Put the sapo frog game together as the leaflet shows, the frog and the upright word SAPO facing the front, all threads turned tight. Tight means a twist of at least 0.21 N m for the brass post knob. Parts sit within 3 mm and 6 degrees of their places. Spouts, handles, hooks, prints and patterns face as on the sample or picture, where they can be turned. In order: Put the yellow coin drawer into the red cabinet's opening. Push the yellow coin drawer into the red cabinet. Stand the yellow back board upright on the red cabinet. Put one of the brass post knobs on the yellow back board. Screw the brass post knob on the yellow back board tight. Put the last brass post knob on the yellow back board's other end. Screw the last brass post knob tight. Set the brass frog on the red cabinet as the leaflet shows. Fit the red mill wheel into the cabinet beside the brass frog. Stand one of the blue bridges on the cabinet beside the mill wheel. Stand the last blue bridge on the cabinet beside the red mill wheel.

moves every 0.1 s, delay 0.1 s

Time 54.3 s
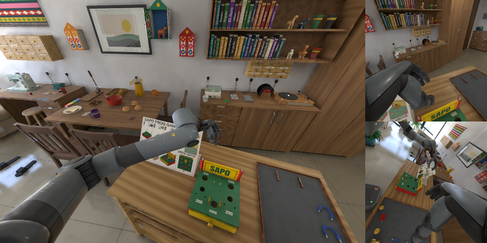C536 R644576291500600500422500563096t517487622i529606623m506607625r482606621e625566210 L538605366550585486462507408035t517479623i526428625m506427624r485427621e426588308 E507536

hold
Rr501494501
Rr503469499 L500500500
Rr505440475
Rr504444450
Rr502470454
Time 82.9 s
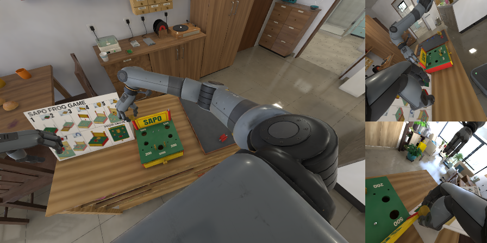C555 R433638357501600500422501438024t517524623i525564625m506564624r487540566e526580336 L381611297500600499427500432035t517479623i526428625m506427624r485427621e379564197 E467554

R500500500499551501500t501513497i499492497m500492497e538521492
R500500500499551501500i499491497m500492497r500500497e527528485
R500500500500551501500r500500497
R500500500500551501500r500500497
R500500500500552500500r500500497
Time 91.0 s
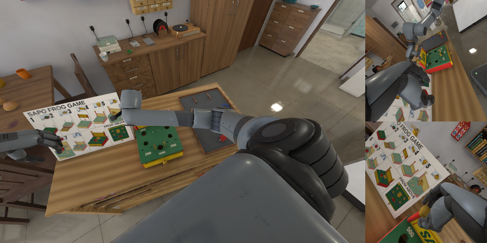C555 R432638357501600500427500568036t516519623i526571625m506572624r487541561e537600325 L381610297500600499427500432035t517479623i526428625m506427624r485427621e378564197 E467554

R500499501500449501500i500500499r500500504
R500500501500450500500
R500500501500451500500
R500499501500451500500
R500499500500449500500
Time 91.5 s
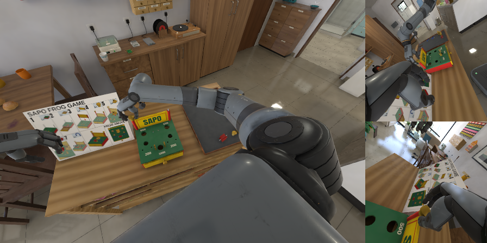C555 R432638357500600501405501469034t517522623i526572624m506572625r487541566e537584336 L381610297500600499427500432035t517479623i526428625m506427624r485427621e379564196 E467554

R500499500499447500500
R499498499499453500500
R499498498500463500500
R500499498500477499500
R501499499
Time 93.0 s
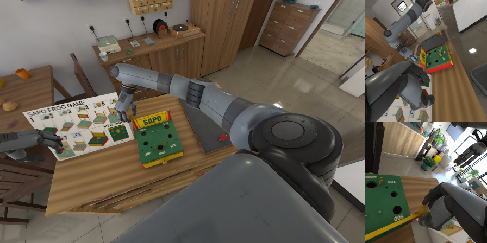C555 R432638357500600500450500414026t517523623i525566624m506565625r487541566e516576335 L381610297500600499427500432035t517479623i526428625m506427624r485427621e379564196 E467554

R500499500500506500500i500496500m500495500
R500499500500513500500i500496500m500495500
R501500500500522500500t500502500i500501500m500499499
R501500501499536500500t501508499i500499499m500498498r500500499e541510505
R501500501499547500500t501513498i500497499m500496498r500500497
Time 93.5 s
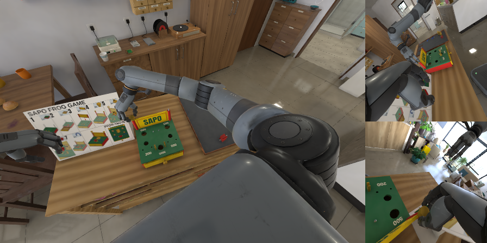C555 R432638357500600500428501431025t516522623i525564625m506562625r487541566e524579336 L381611297500600499427500432035t517479623i526428625m506427624r485427621e379564197 E467554

R501501499500551500500t502513497i500494498m500494497e543518496
R501500499500551501500t502512497i499492498m500492497r500500497e533525489
R500500498499550501500r500500497
R499500498500550501500
R499500498500551501500r500500497
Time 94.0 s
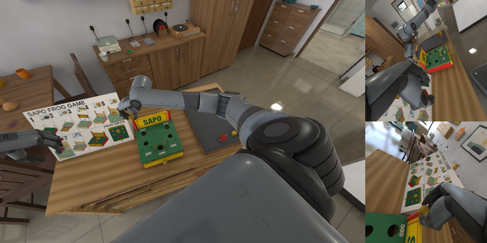C555 R432638357501600500404501528021t516525623i525563624m506561624r487541561e543591331 L381611297500600499427500432035t517479623i526428625m506427624r485427621e379564196 E467554

R500500498500553501500
R500500498500554500500t503513498r500501497
R499501499500553500500
R499501499500553499500
R499501499500553499500m500493498r500501499
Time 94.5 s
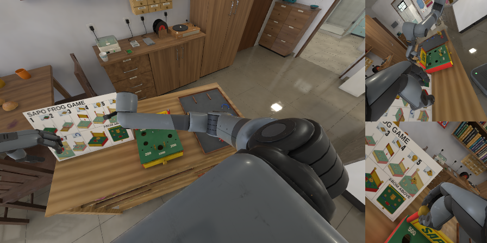C555 R432638358499600499472501596021t516525624i525563624m506561624r487542558e529603320 L381610297500600499427500432035t517479623i526428625m506427624r485427621e379564197 E467554

R499501499500544499500e459499486
R498501499500532499500e470493493
R498501499500518499500
hold
R498501499500501500500
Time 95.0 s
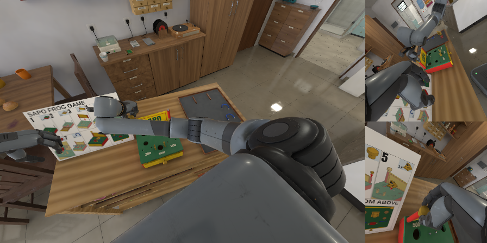C555 R432638358500600500522500598021t516525624i525563624m506561625r486542557e516602316 L381610297500600499427500432035t517479623i526428625m506427624r485427621e379564197 E467554

hold
R499500500
hold
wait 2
R498501499500499500500t503512497i499494498m500494497
R497501499500497500500t501505499i500497499m500497499
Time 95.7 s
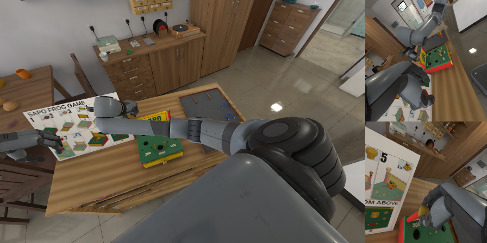C555 R432638358499600500522500598021t516525624i525563624m506561625r486542557e516602316 L381610297500600499427500432035t517479623i526428625m506427624r485427621e379564197 E467554

R497501499500489499500t500499500i500501500m500501500
R497501499500479499500t500499500
R497501499500464500500t500498500i500502500m500502500
R499501498500451500500t500498500i500502500m500501500e544496519
R501500498500447500500t500496500i500504500m500502499
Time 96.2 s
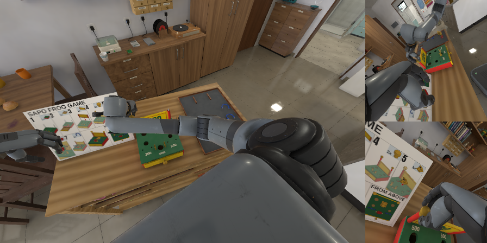C555 R432638358500600500469500595027t516522624i525566624m506565625r486542557e530602321 L381611297500600499427500432035t517479623i526428625m506427624r485427621e379564197 E467554

R501499499500446500500i500505500m500508499r500499504
R501499499500447500500t501500500m500509499r500499505 L501500500
R501499500500447501500t501502500i500503500m500505500r500499505
R500499500500448501500r500499505
R500499501500450500500m500499500r500499505
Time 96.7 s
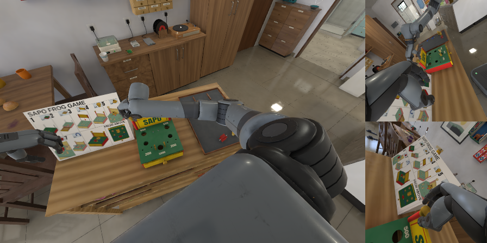C555 R432638357500600500406500533035t517521624i526571624m506573624r487541562e543594330 L381611297500600499427500432035t517479623i526428625m506427624r485427621e379564197 E467554

R501499502500452500500m500499500
R500499501500452500500
R499499501500450499500
R499498500499447500500 L499500499
R499498498499453500500
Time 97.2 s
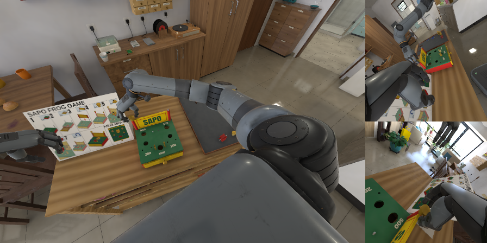C555 R432639358500600501418501443034t517522624i526571624m506572625r487540567e533581337 L381611297500600499427500432035t517479623i526428625m506427624r485427621e379564197 E467554

R499499498500463500500
R501499499500478499500
R502499499499490499500
hold
hold
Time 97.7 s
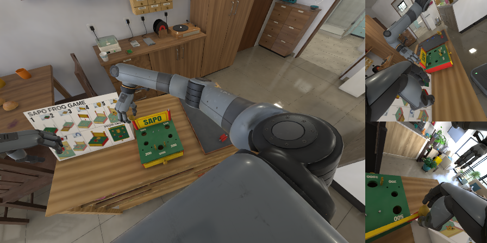C555 R433638357499600500453499412034t517522624i526571624m506572625r487540567e515576335 L381611297500600499427500432035t517479623i526428625m506427624r485427621e379564197 E467554

R500500500
hold
Rt500503500i500498500m500497500
R500500500501501500500t500505500i500496500m500495500
R500500500500502500500t500505500m500495500
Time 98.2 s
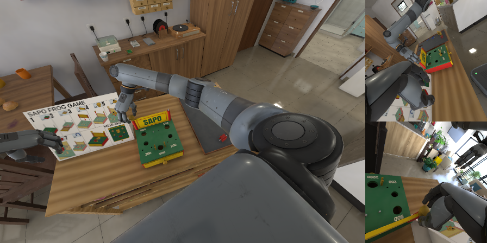C555 R432638357500600500453500412030t517523624i526570624m506569625r487540567e515576335 L381611297500600499427500432035t517479623i526428625m506427624r485427621e379564197 E467554

R500500500500503500500t500499500i500496500m500495500
R500499499500503500500i500496500m500495500
R500499499500503500500t500499500i500496500m500495500
R500500500500506500500i500496500m500495500
R500500500500513500500i500498500m500501500
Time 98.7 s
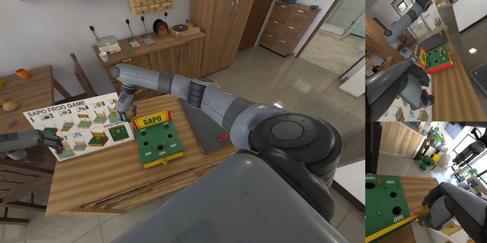C555 R432638357500600500448500415025t517522624i525564625m506563625r487540567e516576335 L381611297500600499427500432035t517479623i526428625m506427624r485427621e379564197 E467554

R500500501500522500500t501507499m500499499
R501500501500536500500t501513498i500497499m500496498r500500497e541510506
R501500500500547500500t501513497i500496498m500495498
R500500499499550501500t502510498r500500497e543517497
R500500498499549501500t502511497i499493498m500495498r500500497e532524490
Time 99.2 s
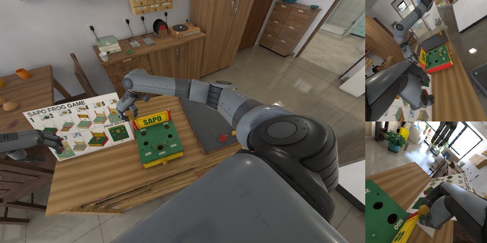C555 R432638357501600500407501462022t516526623i525565624m506562624r487540564e533581337 L381611297500600499427500432035t517479623i526428625m506427624r485427621e379564196 E467554

R499500498499548501500t503512497m500494498r500500497
R499500498500547501500r500500497
R499500498500549500500r500500497
R499500498500551500500
R498500498500553500500r500501498
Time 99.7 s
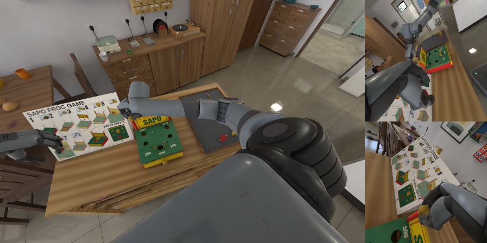C555 R432638358500600499420500560021t516526623i525564624m506562624r487540559e541596328 L381610297500600499427500432035t517479623i526428625m506427624r485427621e379564196 E467554

R498500499500553500500
R498501499500553500500
R498501499500553499500r500501499
R498501499500546499500e456500484
R498501499500534499500
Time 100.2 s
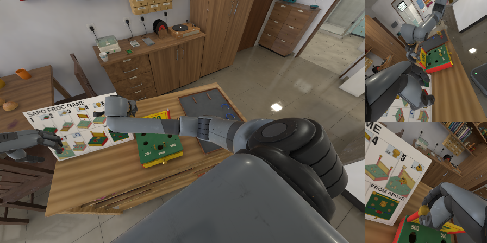C555 R432638358499600499497501600021t515525623i525564624m506562624r487542557e524603319 L381610297500600499427499432035t517479623i526428625m506427624r485427621e378564197 E467554

R498500499500521499500e478494495
hold
hold
R499500500500500500500
Rt505513497r500501499 L499500500
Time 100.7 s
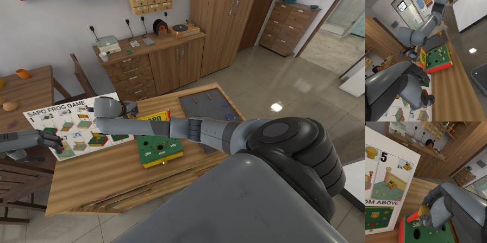C555 R432638358499600500522500597021t515525623i525564624m506562624r487542557e516602316 L381610297500600499427500432035t517479623i526428625m506427624r485427621e378564197 E467554

R499500500
hold
hold
R497500500500499499500t502506499i500497499m500498499
R496500500500496499500t499500500i500500501m500501500
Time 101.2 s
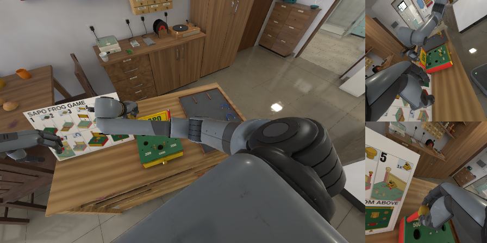C555 R432638358499600500522500597021t517525623i525564624m506561624r486543556e516602316 L381610297500600499427500432035t517479623i526428625m506427624r485427621e379564197 E467554

R496500499499489499500t500499500i500501500
R497501499499479499500t500499500i500502500m500501500
R498501499500464499500t501498500i500502500m500501500
R500500499501452500500t500497500i500503500m500501500e543495519
R501499498500447500500t500496500i500505500m500507499r500498504
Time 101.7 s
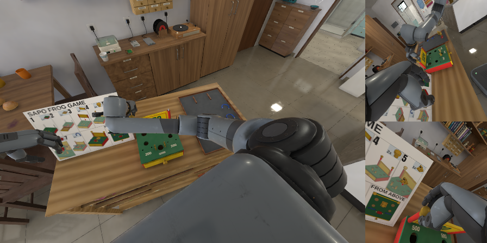C555 R432638358500600500479500598027t516522623i525566625m506565625r486543556e524602320 L381611297500600499427500432035t517479623i526428625m506427624r485427621e379564196 E467554

R501499498500446500500t500498500m500508499r500497506
R501499500500446500500t500501500m500505500r500498507
R500500500500447500500r500500506
R500499501500449500500i500501500r500500504
R501500501500452500500
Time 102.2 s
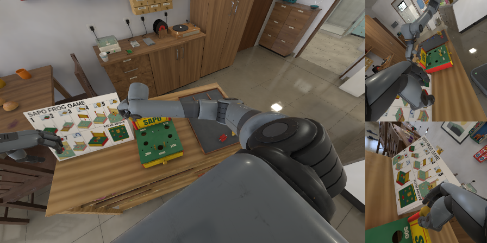C555 R432639357501600500406500534034t516521623i526571625m506572625r487541565e542593330 L381611297500600499427500432035t517479623i526428625m506427624r485427621e379564196 E467554

R501499502500453500500r500500501
R501499501500454500500r500500501
R500499501500452500500
R499499500500449500500
R499498499499451500500
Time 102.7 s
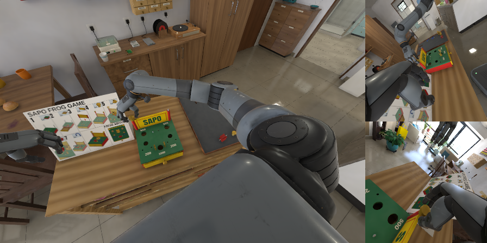C555 R432639357500600501421500439034t516522623i526572625m506572625r487540567e529580337 L381611297500600499427500432035t517479623i526428625m506427624r485427621e379564196 E467554

R499499498499460500500
R500499499500474499500
R501499499500488499500
hold
hold
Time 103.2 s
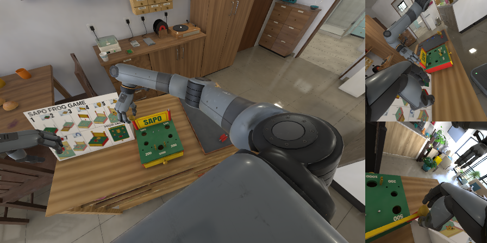C555 R432638357499600500453500412034t516522623i526572625m506572625r487540567e515575335 L381611297500600499427500432035t517479623i526428625m506427624r485427621e379564197 E467554

hold
hold
R500500500500501500500t500502500i500497500m500498500
R500500500500502500500t500505500i499495500m500495500
R501500500500502500500i499495500m500495500
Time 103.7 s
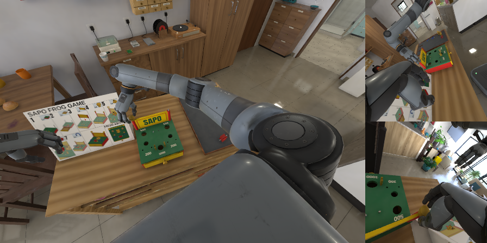C555 R432638357500600500452500412032t516523623i526570625m506571625r487540567e515576335 L381611297500600499427500432035t517479623i526428625m506427624r485427621e379564197 E467554

R501499499500502500500t501500500i499494500m500495500
R500500499500504500500t501499500i499494500m500495500
R499500500500506500500i499494500m500495500
R500499500500512500500i500499500m500495500
R500500500500520500500m500495500
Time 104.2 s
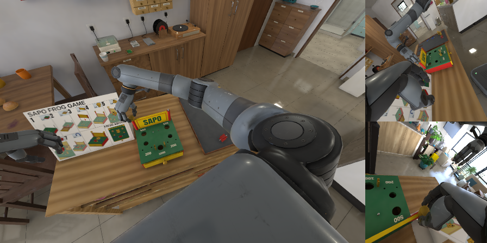C555 R432638357500600500445500417025t517522624i525563625m506563625r487540567e517577336 L381611297500600499427500432035t517479623i526428625m506427624r485427621e379564197 E467554

R501500501500528500500t500503500i500497499m500499500e533508506
R501500501499532501500t501510498i499493498m500497498r500500499
R501500500499534501500t501517496i499490497m500494496r500500497
R500500500500534500500t502520495i499488497m500491496
R500499499500530500500i499488496m500491496r500500497
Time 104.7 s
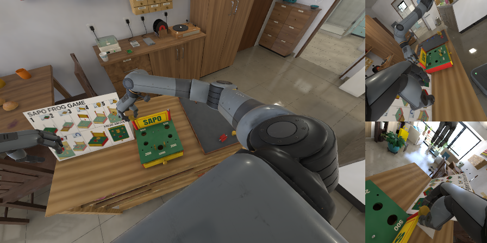C555 R432638357500600500409500459021t516525623i525563625m506562625r487540565e534581337 L381611297500600499427500432035t517479623i526428625m506427624r485427621e379564196 E467554

R500499499500526501500t503518495r500500497
R500499499500523501500t504518495r500500497
R500499499500522500500r500500497
R500499499500523500500
R500499499500523500500r500501497
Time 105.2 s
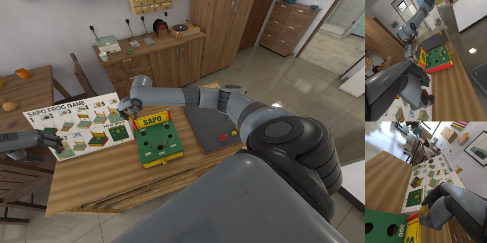C555 R432638357500600500400500506021t515525623i525562625m506562624r487540560e543584336 L381611297500600499427500432035t517479623i526428625m506427624r485427621e379564196 E467554

R500499498500523500500
R500500498500522500500e500510494
R500500498500522500500r500501498
R500500498500523500500
R500500498500523500500
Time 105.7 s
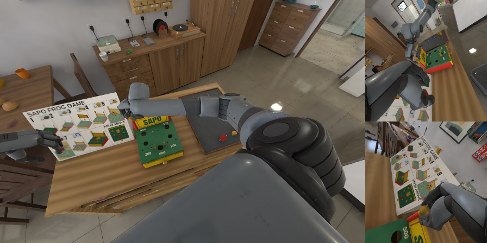C555 R432638357499600500412499548021t515525623i525562625m506562624r487542557e544590332 L381611297500600499427500432035t517479623i526428625m506427624r485427621e379564196 E467554

R500500498500522500500
R499500498500516499500
R499500498500511499500t506518495r500501500
R500500498500508500500
R500500498500508500500
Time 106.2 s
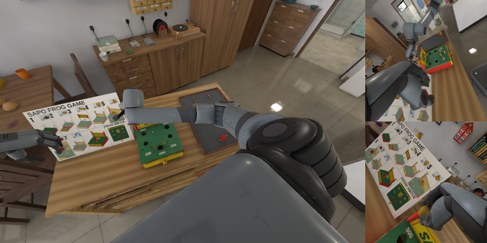C555 R432638357499600500431499573021t515525623i525562625m506562625r486543556e540596328 L381611297500600499427500432035t517479623i526428625m506427624r485427621e379564196 E467554

R500499499500497500500
hold
hold
hold
hold
R499499498500499499500t503509498i499494498m500495498
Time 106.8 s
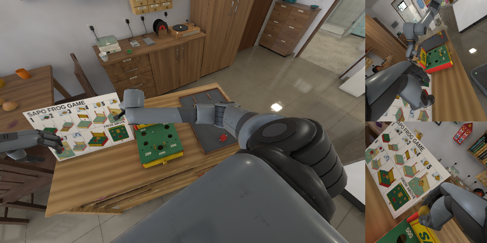C555 R432638358499600500430499571021t516525623i525562625m506562624r486543556e540596328 L381611297500600499427500432035t517479623i526428625m506427624r485427621e379564196 E467554

R499499498500498499500t500501500i500500501m500499500
R499499498500497500500t500499500i500501500m500501500
R500499497500496500500t500499500i500501500m500502500
R500500497500497500500t501498499i500502499m500502499
R500500498500497500500t500497500i500503500m500502500
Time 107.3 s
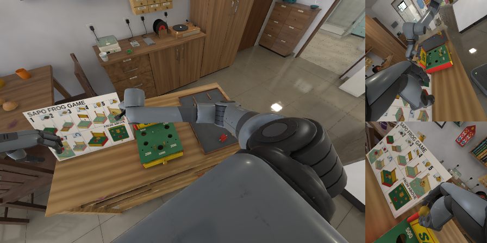C555 R432638357499600500427499568026t516523623i525565625m506565625r486543556e541595329 L381611297500600499427500432035t517479623i526428625m506427624r485427621e379564196 E467554

R500500499500496499500t500497500i501508499m500507499r500498504
R501500500500496499500t501499501i501506500m500508500r500497506
R501500501500498500500t501501501m500506500r500498507
Rt501502500m500501500r500499506
Rr500500504
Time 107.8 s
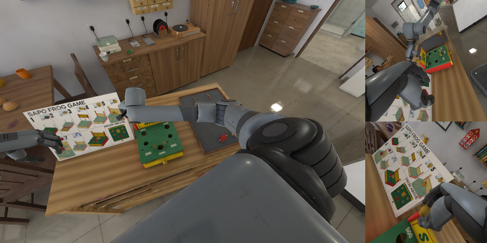C555 R432638357499600500423499564035t517521624i526572625m506573625r487540564e541595329 L381611297500600499427500432035t517479623i526428625m506427624r485427621e379564197 E467554

Rt500501500
Rt500503500i500496500m500498500r500500502
Rt500504500i499494500m500495500r500500501
Rt500505500i499494500
R500500500500501500500t500501500i499494500m500495500
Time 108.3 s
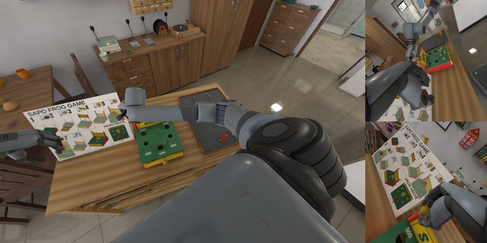C555 R432638357499600500423500564028t517524624i525567625m506569624r487540567e541595329 L381611297500600499427500432035t517479623i526428625m506427624r485427621e379564197 E467554

Rt500499500i499494500m500495500
R500500501i500498500m500495500
R501500501t501508498i500495498m500498499
R502500500500501500500t502525493i499488496m500492496r500500497
Rt504537486i499482493m500486493
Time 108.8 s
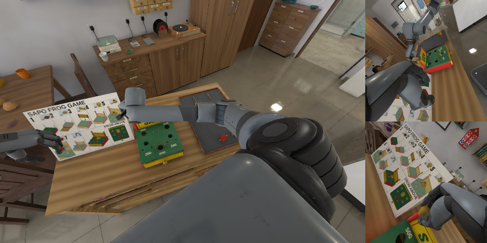C555 R432638357499600500424500565022t517526623i525563625m506565624r487540566e542595329 L381611297500600499427500432035t517479623i526428625m506427624r485427621e379564197 E467554

R501499500500501500500t504536486i498481493m500485493r500500497
Rt505538483i498479491m500483491r500500497
R500499501500501500500r500500497
R500499501500502500500m500483492r500500497
R500499501500504500500r500500497
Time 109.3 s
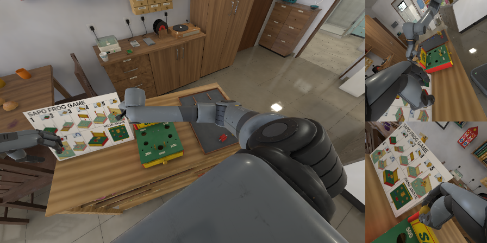C555 R432638357499600500426500567019t517528623i525562625m506564624r487540561e541595329 L381611297500600499427500432035t517479623i526428625m506427624r485427621e379564197 E467554

R500499501500506500500
R501499502501508500500t505537483r500501498
R501499502500509500500
R501499502500510500500
R501499502500511500500t508537483i498480492r500501499
